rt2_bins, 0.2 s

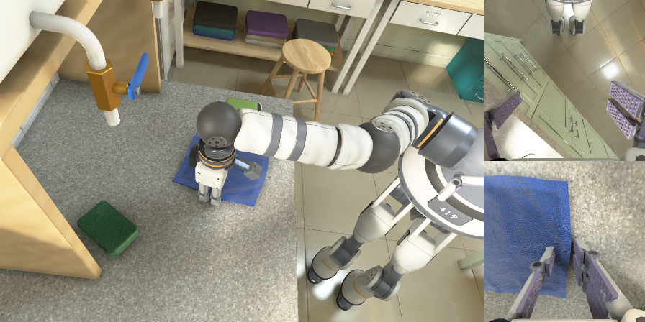R 480 -432 20, -8 -4 -100, 89 44 -9, 28. L 280 -24 178, 0 0 -100, 0 100 0, 120. Camera 754 -221 613, -51 -30 -81, -65 74 14

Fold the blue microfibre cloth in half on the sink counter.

0 132 130 129 127 128 128 255 128 128 128 128 128 128 0
